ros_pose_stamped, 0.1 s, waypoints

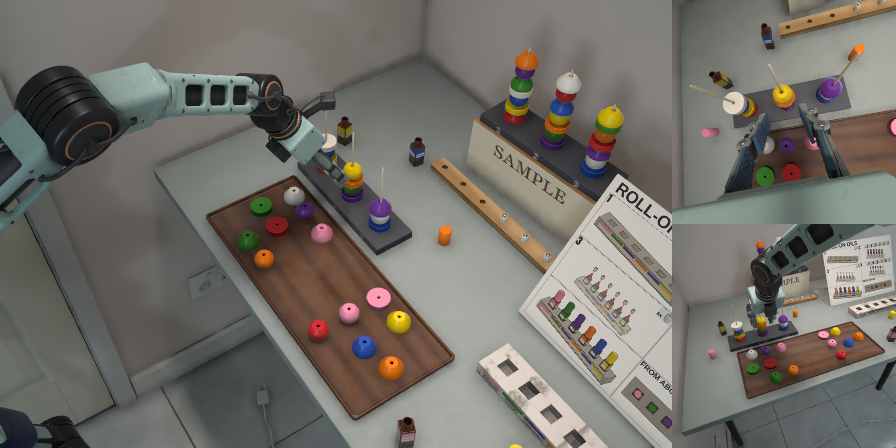R 784 67 120, 50 0 -87, 1 -100 0, 52. Camera 197 -749 1091, 39 53 -75, 80 -60 -1
pose: {position: {x: 0.7844, y: 0.0666, z: 0.1205}, orientation: {x: 0.966, y: 0.004, z: 0.259, w: 0.000}}
gripper: {position: 0.0519}

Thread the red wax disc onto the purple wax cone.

pose: {position: {x: 0.7382, y: 0.0750, z: 0.0975}, orientation: {x: 0.966, y: 0.014, z: 0.258, w: 0.000}}
